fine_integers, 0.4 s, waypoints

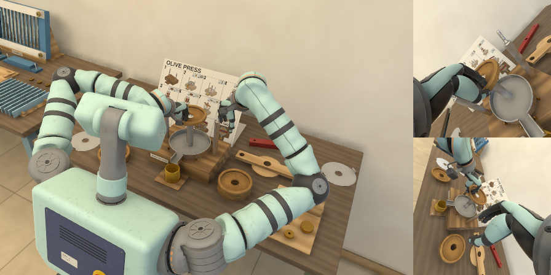R 498 -102 1118, 0 0 -100, 65 76 0, 44, tips 13 11 105, 18 68 106, 3 68 105. L 566 99 1009, 24 0 -97, -97 1 -24, 3, tips 14 -33 103, 19 -49 105, 4 -48 104. Base. Camera -274 -411 1720, 70 34 -62, 47 -88 5
49812,-10192,111785,10875,29439,-8,4403,1266,1125,10478,1816,6797,10565,334,6779,10502,56647,9892,100947,-20849,20992,-2532,333,1364,-3272,10271,1882,-4891,10469,387,-4837,10403,0,0,0

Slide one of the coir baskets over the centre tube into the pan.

49758,-10096,111825,10867,29433,-17,4431,1263,1135,10479,1813,6806,10566,337,6784,10498,56739,10035,100301,-21014,20808,-2477,0,1555,-5030,9496,1813,-3947,10128,407,-3890,9915,-5,-10,-2
